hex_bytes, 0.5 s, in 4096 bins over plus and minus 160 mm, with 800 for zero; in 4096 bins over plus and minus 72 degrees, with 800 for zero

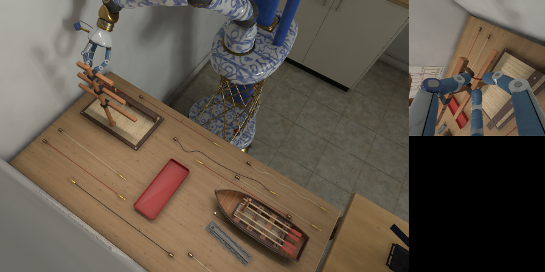R -390 884 766, -40 70 -60, 44 72 55, 23, tips 0 -19 146, 17 10 146, -17 10 146. Base. Camera 1152, 5 88 47, 100 -6 0

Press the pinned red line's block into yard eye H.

80D8C07AEAD878690FD7780080080080080080080D7F9800800800800
